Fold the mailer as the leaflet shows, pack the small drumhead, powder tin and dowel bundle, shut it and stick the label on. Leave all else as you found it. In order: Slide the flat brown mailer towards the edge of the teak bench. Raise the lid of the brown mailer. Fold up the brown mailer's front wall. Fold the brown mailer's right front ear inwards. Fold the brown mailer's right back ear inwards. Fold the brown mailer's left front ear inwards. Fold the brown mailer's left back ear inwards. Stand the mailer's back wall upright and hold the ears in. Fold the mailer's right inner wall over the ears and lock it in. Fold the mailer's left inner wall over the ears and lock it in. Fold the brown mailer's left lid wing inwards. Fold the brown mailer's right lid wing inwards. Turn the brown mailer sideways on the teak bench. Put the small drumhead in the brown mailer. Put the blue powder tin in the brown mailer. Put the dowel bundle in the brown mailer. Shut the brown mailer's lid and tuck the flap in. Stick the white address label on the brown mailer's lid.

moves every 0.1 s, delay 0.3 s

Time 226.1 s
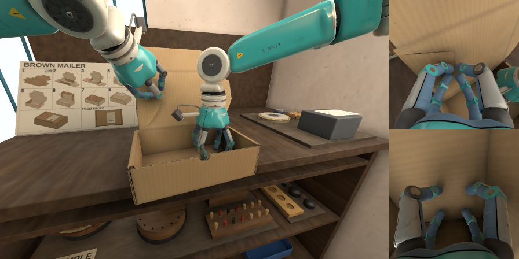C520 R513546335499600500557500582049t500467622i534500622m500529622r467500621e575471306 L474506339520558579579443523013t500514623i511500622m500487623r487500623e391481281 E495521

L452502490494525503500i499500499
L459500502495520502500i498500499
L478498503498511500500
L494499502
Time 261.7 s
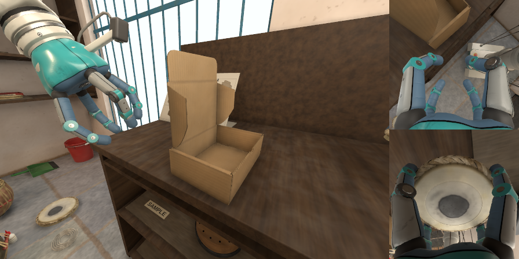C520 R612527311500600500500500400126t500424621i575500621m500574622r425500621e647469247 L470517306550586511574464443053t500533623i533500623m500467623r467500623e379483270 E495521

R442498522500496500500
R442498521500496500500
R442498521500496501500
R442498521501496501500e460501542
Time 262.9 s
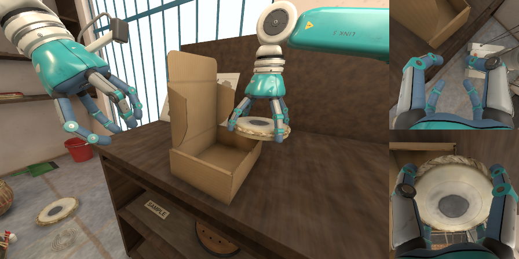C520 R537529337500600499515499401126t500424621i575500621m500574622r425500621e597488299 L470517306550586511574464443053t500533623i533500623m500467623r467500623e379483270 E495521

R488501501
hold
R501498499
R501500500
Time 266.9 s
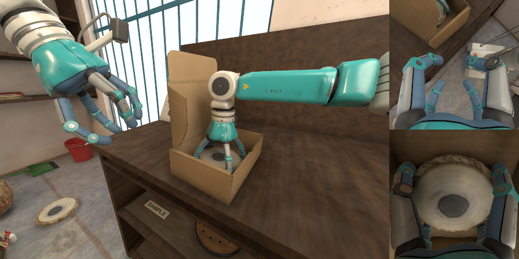C520 R521557340500600500515500401126t500420619i579500620m500576621r422500620e580499300 L470517306550586511574464443053t500533623i533500623m500467623r467500623e379483270 E495521

Rt500500499i502500498m500503497r498500498
Rm500501499
hold
hold
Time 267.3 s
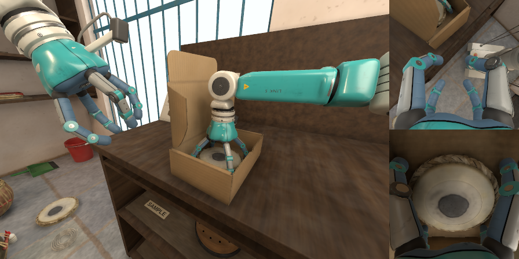C520 R521557340500600500515500401126t500414614i586500615m500586615r414500615e580500300 L470517306550586511574464443053t500533623i533500623m500467623r467500623e379483270 E495521

hold
R501482499t500504503i495500504m500495504r505500504
R501465499t500510507i489500508m500489508r511500508
R500457499i488500508m500488508r512500508
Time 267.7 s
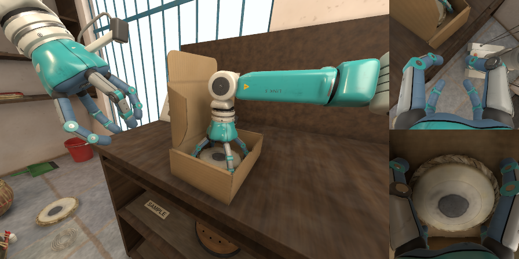C520 R521557340500600500514500401126t500414614i586500614m500586614r414500615e580500300 L470517306550586511574464443053t500533623i533500623m500467623r467500623e379483270 E495521

R500459499t500510505i486500505m500486505r514500505
R500459499t500508503i484500502m500484502r517500502
R504461498t500507502i488500501m500488501
R525473493t500505501i488500500m500488500r511500500
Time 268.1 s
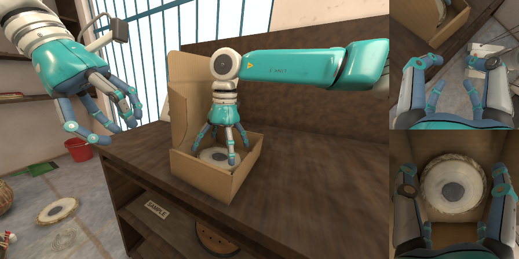C520 R521544340500600500515500401126t500423621i577500622m500577621r424500622e581494301 L470517306550586511574464443053t500533623i533500623m500467623r467500623e379483270 E495521

R549484488t500505500i488500500m500488500r512500500
R562491485t500507500i488500500m500488500r512500500
R562492485t500510500i495500500m500495500r505500500
R560493484500501500500t500511500i495500500m500495500r505500500
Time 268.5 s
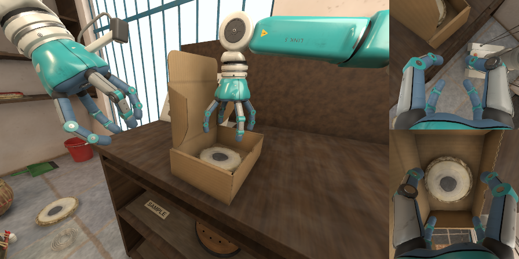C520 R528530338500600500515500401114t500432623i559500623m500559623r441500623e586487302 L470517306550586511574464443053t500533623i533500623m500467623r467500623e379483270 E495521

R561495483500502500500t500510500i496500500m500496500
R562496483500503500500t500510500
R561497483499503500500i486500499m500485499r514500499
R561498483499503500500t500500499i499500500m500499500r501500500
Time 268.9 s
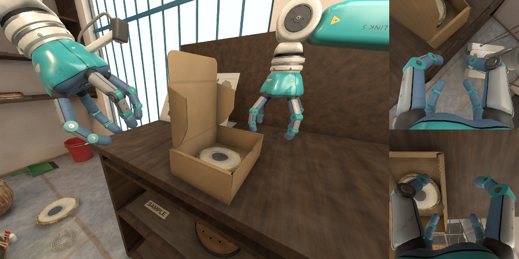C520 R558527331500600501513501401090t500446623i550500623m500550623r451500623e616485290 L470517306550586511574464443053t500533623i533500623m500467623r467500623e379483270 E495521

R561499483500503500500t500499500i499500500m500500501r501500500
R561499483500504500500t500501500i505500500m500506500r494500500
R561499483m500503500
R561499483500503500500
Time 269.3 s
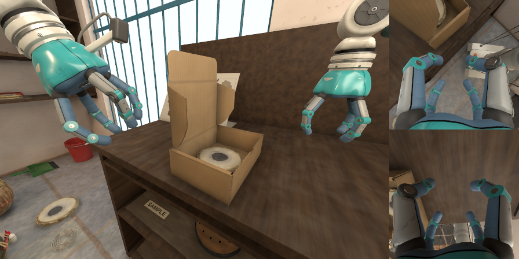C520 R584527324499600501509501400081t500450623i544500623m500545623r456500623e635479272 L470517306550586511574464443053t500533623i533500623m500467623r467500623e379483270 E495521

R561498483500504500500r499500500
R561498483500504499500
R562499484499503499500
R562499485500503500500
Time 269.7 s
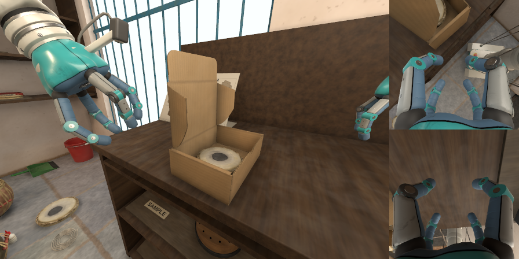C520 R607527318499600501504501400082t500452623i547500623m500547623r453500623e643472258 L470517306550586511574464443053t500533623i533500623m500467623r467500623e379483270 E495521

R562499485500503500500
R562498484500503500500
R561499485500503500500
R561499485500503499500
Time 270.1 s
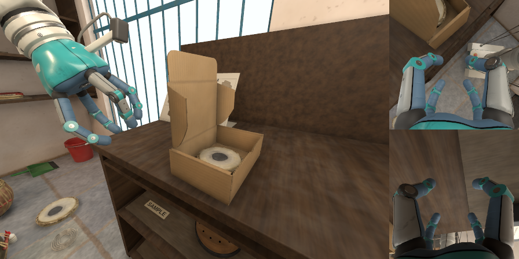C520 R637527311500600500499500400082t500452623i547500623m500547623r452500623e647458241 L470517306550586511574464443053t500533623i533500623m500467623r467500623e379483270 E495521

R562499485500503499500
R562499485500503500500
R561499485500503500500
R561501485500503500500
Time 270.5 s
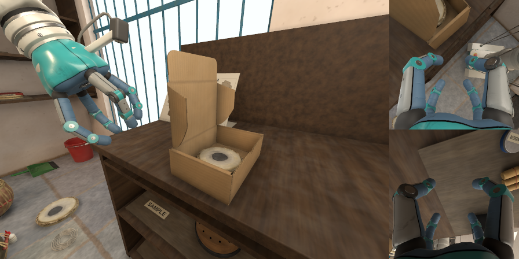C520 R660526306500600500495500400082t500452623i547500623m500547623r452500623e647454237 L470517306550586511574464443053t500533623i533500623m500467623r467500623e379483270 E495521

R558505486500503499500
R543523490500502499500
R525538494
R511529497499501499500
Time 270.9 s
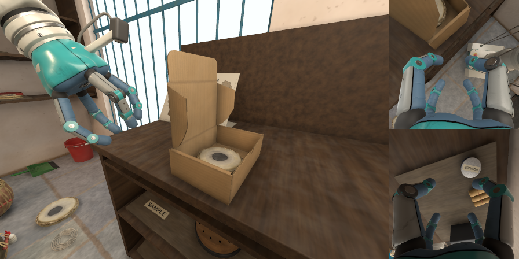C520 R690527299499600501490501401082t500452623i547500623m500547623r452500623e648463241 L470517306550586511574464443053t500533623i533500623m500467623r467500623e379483270 E495521

R504510498
hold
hold
R502512499
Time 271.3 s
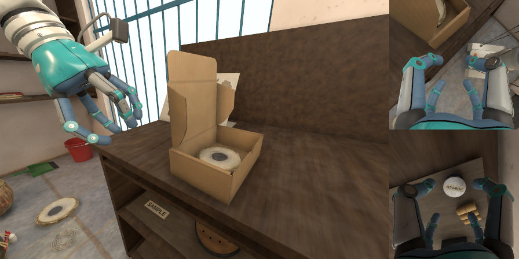C520 R697538297500600500488500401082t500452623i547500623m500547623r452500623e648472245 L470517306550586511574464443053t500533623i533500623m500467623r467500623e379483270 E495521

R503524499
R502526499
R501521499
R499518499
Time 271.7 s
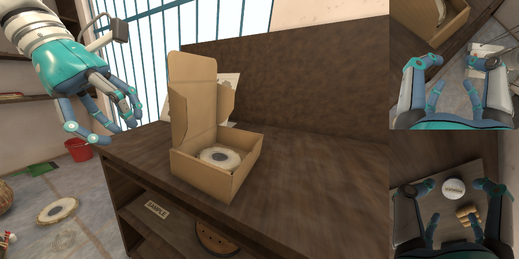C520 R697542297500600500488500401082t500452623i547500623m500547623r452500623e648473246 L470517306550586511574464443053t500533623i533500623m500467623r467500623e379483270 E495521

R499516500
R500509500
hold
hold
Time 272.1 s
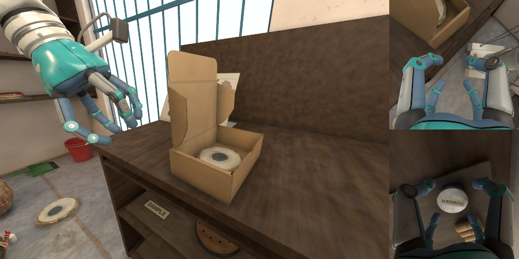C520 R697552297500600500488500401082t500452623i547500623m500547623r452500623e647481248 L470517306550586511574464443053t500533623i533500623m500467623r467500623e379483270 E495521

Rt500505500i495500500m500495500r505500500
hold
Rt500505500i495500500r505500500
Rt500505500i495500500m500495500r505500500
Rt500505500i495500500m500495500r505500500
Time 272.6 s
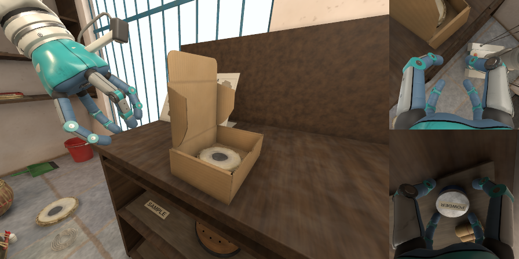C520 R697553297500600500488500401080t500453623i546500623m500547623r453500623e647482248 L470517306550586511574464443053t500533623i533500623m500467623r467500623e379483270 E495521

Rt500505500i495500500m500495500r505500500
Rt500505500i495500500m500495500r505500500
Rt500505500i495500500m500495500r505500500
Rt500505500i495500500m500495500r505500500
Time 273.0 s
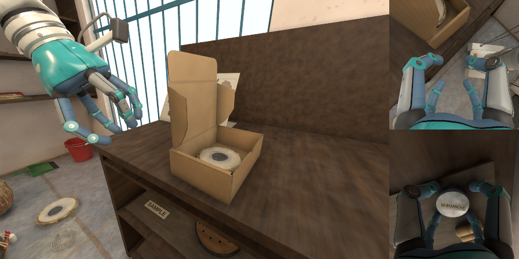C520 R697553297500600500488500401069t500460623i540500623m500542623r458500623e647482248 L470517306550586511574464443053t500533623i533500623m500467623r467500623e379483270 E495521

Rt500505500i495500500m500495500r505500500
Rt500505500i495500500m500495500r505500500
Rt500505500i495500500m500494500r505500500
Rt500506500i495500500m500494500r505500500
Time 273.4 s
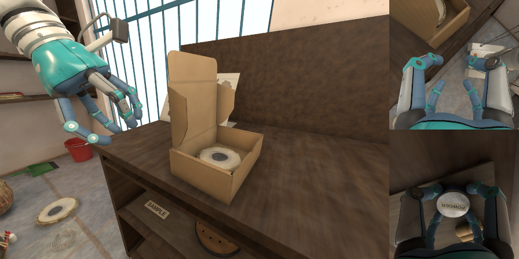C520 R697553297500600500488500401058t500467623i534500623m500538623r463500623e647482248 L470517306550586511574464443053t500533623i533500623m500467623r467500623e379483270 E495521

Rt500506500i495500500m500494500r505500500
R500500500t500506500i499500500m500494500r505500500
Rt500502499i498500499m500498499r502500499
Rt500506497i492500497m500491497r508500497
